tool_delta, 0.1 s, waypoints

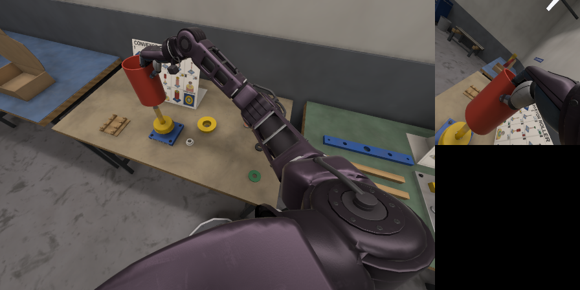R -229 323 479, -43 90 10, -85 -44 28, 0, tips 14 33 103, 15 46 104, 3 40 105, -11 42 102, -25 53 92. Base. Camera 692, 0 85 52, 100 0 0

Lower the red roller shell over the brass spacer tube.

R500485537497498504501t499536476i502483492m502489492r501499499l500497500 B500499500
